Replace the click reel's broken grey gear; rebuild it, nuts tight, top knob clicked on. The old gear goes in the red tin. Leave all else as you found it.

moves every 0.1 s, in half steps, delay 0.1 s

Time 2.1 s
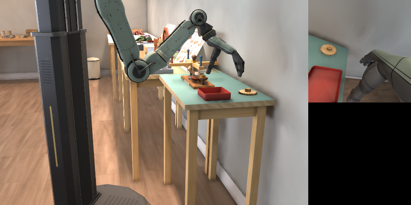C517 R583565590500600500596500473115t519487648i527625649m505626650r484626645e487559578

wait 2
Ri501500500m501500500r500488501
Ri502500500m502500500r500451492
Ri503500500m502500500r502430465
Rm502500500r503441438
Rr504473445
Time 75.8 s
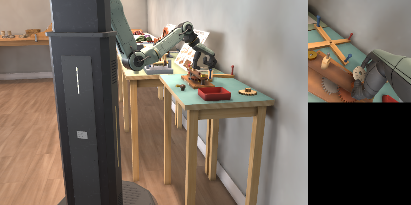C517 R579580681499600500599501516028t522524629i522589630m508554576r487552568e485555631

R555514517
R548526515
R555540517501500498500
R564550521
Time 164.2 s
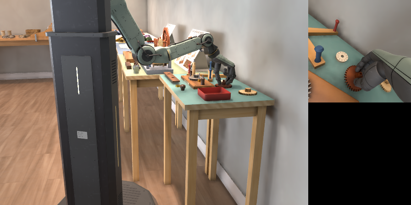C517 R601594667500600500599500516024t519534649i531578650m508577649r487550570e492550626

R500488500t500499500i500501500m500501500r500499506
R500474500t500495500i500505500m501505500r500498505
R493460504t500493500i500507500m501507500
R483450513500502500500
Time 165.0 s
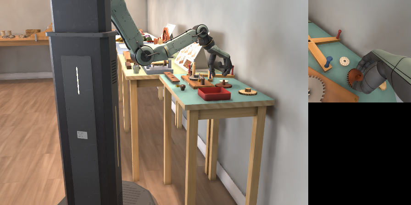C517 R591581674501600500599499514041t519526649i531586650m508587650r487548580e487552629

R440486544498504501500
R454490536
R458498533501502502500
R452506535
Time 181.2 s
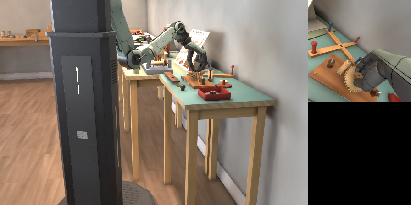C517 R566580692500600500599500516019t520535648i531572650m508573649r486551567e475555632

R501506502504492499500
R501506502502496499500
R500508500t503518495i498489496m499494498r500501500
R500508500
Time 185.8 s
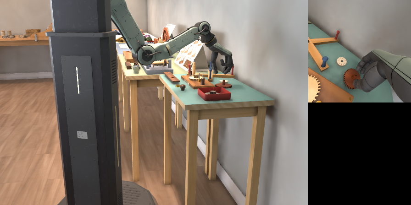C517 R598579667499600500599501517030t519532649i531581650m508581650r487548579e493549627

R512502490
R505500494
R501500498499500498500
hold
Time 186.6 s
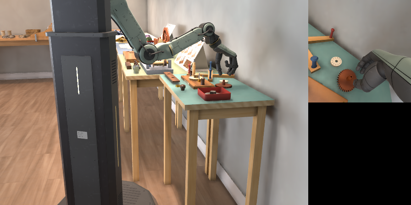C517 R601581665500600500599500516030t519532649i531581650m508581650r487548579e495548626

R498554513
R498546509499500498500
R499530502
R498516501
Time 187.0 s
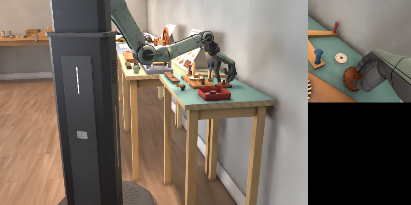C517 R601592667500600500599500516030t519532649i531581650m508581650r487548579e493549626

hold
hold
hold
Rt500503500i500496500m500496500
Rt500505500i500495500m500494500
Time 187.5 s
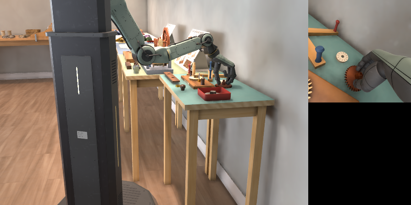C517 R601594667500600500599500516030t519532649i531581650m508580650r487548579e492550626

Ri500495500m500494500
Rt500504500i500494500m500494500
Rt500504500i500494500m500494500
Rt500504500i500494500m500494500
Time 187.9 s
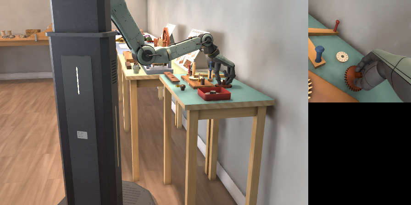C517 R601594667500600500599500516017t520537649i531574650m508573650r487548579e492550626

Rt500504500i500494500m500494500
Rt500499500i500494500m500499500
Rt500505499i499498499m499497499
Rt501513496i499496498m499495497r500500497
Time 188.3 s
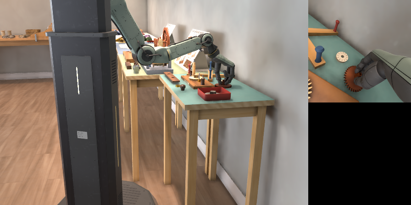C517 R601594667500600500599500516011t520539649i531569651m509568651r487548579e492550626

Rt501516495i499496497m499494496r500500496
Rt502513496i499494498
Rt501513496i498492497m500494497r500500497
Rr500500497
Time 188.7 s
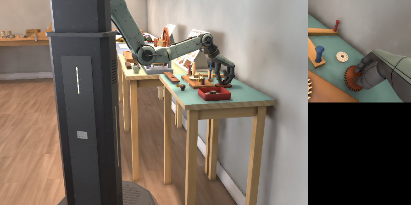C517 R601594667500600500599500516007t520542648i531569650m507567649r487548576e492550626

Rm500494498r500500497
Rr500501497
Rr500501497
R500496500
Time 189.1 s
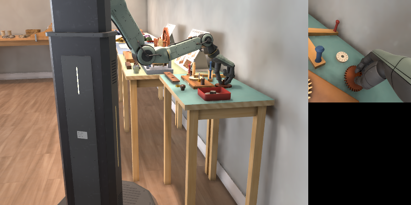C517 R601594667500600500599500516007t519542648i531569650m508567650r487549572e492550626

R500490500r500501497
R498480501
R492472502
R477462509r500502499
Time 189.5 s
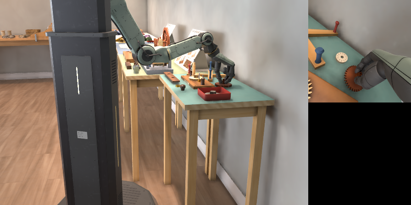C517 R600591667501600500599500516007t519542648i531569650m508567650r487550568e492550626

R454456515
R438448522t501513496i498491497
R427444527t501515495i498490497m500493497
R421448529t502517495m500492497
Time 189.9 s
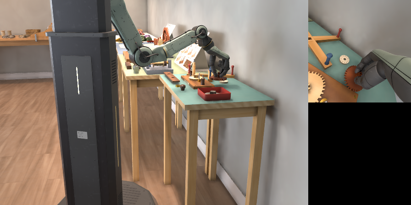C517 R592582670501600500599499516007t519542648i531569650m508567650r487552568e488552627

R417460528t502518494i498489496
R423474529
R436490523
R454504515
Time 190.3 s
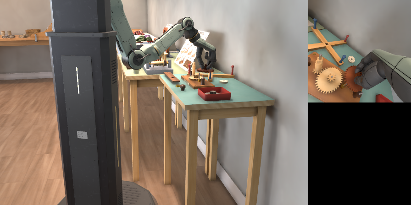C517 R573573677501600500599499516007t519542648i531568650m508567650r487552568e477556627

R477512509
R493514504
R499508502
hold
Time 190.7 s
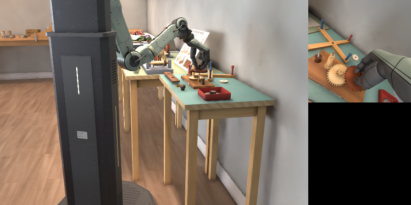C517 R568575678501600500599499516007t519542648i531568650m508567650r487552568e475556627

R500500500
hold
hold
R498502501499500496500
R498504499498498492500
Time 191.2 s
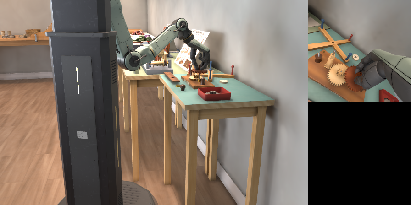C517 R568575678501600500599499516007t519542648i531568650m508567650r487552568e474557626

R498506499
R499508498
R502508499499500498500
R500508500
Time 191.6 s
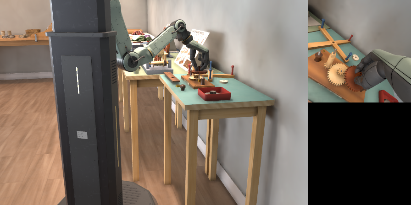C517 R568577678504600499598496517007t519542648i531568650m508567650r487552568e472557625

hold
hold
R500500500
hold
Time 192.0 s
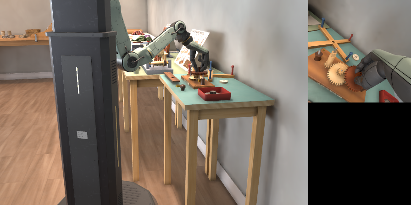C517 R568577678505600499598496517007t519542648i531568650m508567650r487552568e472557625

hold
R500508500
R500516500
R500520500
R500520500
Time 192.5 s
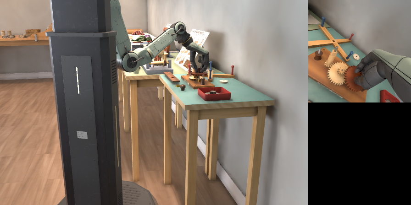C517 R568580678505600499598496517007t519542648i531568650m508567650r487552568e471558625

R500520500
R499520498
R498516499
R500512500
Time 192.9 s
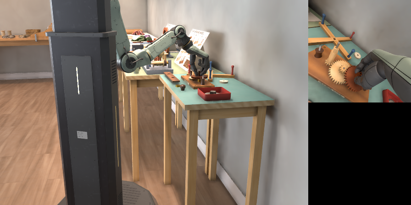C517 R568584678504600499598496517007t519542648i531568650m508567650r487552568e470558624

R500506500
hold
hold
Rt502514496i498492497m499494497
R500500500t501505499i499497499m500498499
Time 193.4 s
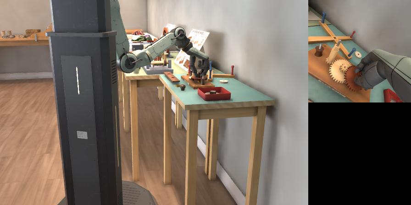C517 R568585678505600499598496517007t519542648i531568650m508567650r487552568e470558624

Rt500499500i500501500m500501500
hold
R500498500t500499500i500501500m500501500
Rm500501500
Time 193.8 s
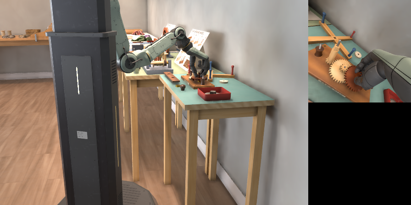C517 R568585678505600499598496517010t519540648i531570650m508568650r487552568e470558624

Rt500497500i500502500m500503500
Rt500493499i500508499m500509499r500498503
Rt500490500i499512499m500513499r500497507
Rt500493500i500508500m500509500r500497508
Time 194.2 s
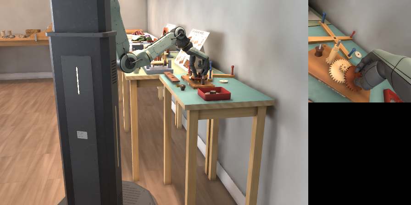C517 R568585678505600499598496517017t519537648i531573650m508572650r487552568e470558624

Rt500500501i500501500m500502500r500499507
R500488500t500499500i500501500m500501500r500499505
R498472501t500495500i500505500m500505500
R494458508t500491500i500509500m500509500r500500502
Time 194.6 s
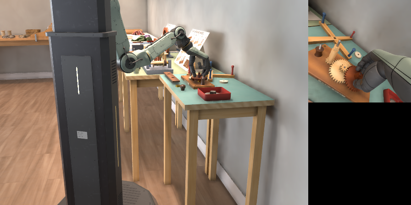C517 R568584678505600499598496517030t519532649i531580650m508580650r487549578e470558624

R485454515t500489500i500510500m500511500
R470460532501500502500i500508500m500508500
R450474550
R437484562499500502500
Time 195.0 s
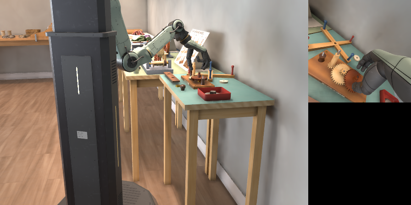C517 R564575682504600499598496517052t519521649i531592650m508592650r487549580e471557627

R430486568501500504500
R433486565501500504500
R441490557
R456496544
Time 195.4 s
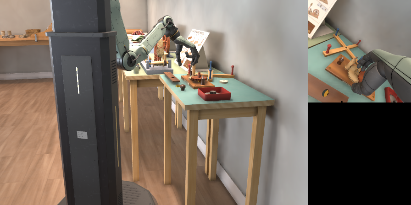C517 R550571696503600499599497517055t519519649i531593650m508593650r487549580e468557632

R466504535501498504500
R466518535
R461530538
R456538544501500502500
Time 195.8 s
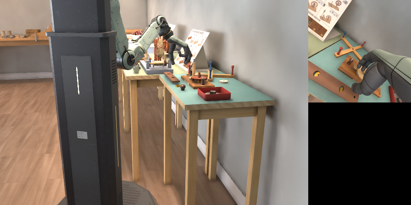C517 R541573705502600500598499517055t519519649i531593650m508593650r487549580e466557634

R455538544
R464530533501500502500
R479518521
R490510509
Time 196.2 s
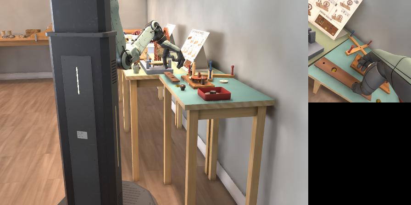C517 R531581714500600499599500517055t519519649i531593650m508593650r487549580e463557636

R495504506
hold
R498500501
hold
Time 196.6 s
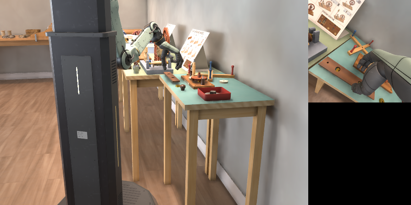C517 R530582715500600500599500517055t519519649i531593650m508593650r487549580e462557636

hold
R499514504
R496532509
R495548512
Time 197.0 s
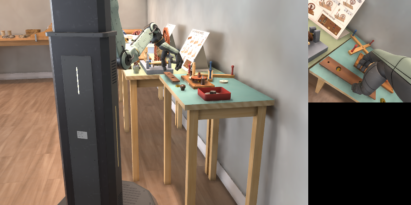C517 R530584716500600500599500517055t519519649i531593650m508593650r487549580e462557636

R497554511
R498544507
R499530502
hold
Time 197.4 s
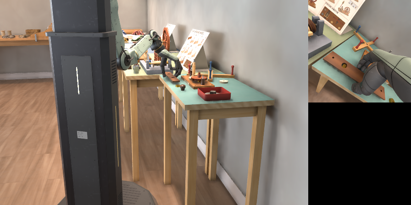C517 R529594718500600499599500517055t519519649i531593650m508593650r487549580e461557635

R500504500
hold
R500500500501500502500
hold
